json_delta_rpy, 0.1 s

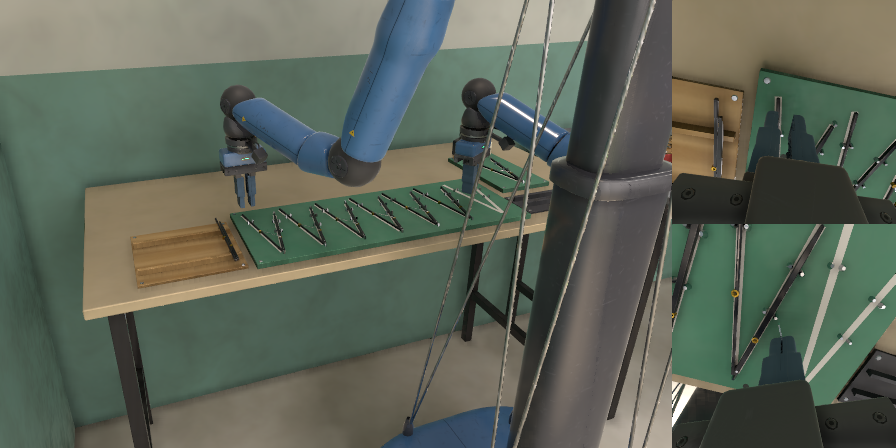R 360 -93 43, 0 -1 -100, 51 -86 1, 0. L 477 425 44, 0 -1 -100, 2 -100 1, 13. Base. Camera -701 673 547, 84 -33 -43, -37 -93 0

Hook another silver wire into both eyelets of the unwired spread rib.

{"right": {"position": {"x": 1.0, "y": 10.7, "z": -2.7}, "rotation": {"roll": 0.3, "pitch": 0.0, "yaw": 1.0}}, "left": {"position": {"x": -0.4, "y": 16.5, "z": -0.6}, "rotation": {"roll": 0.1, "pitch": 0.0, "yaw": -0.4}}}
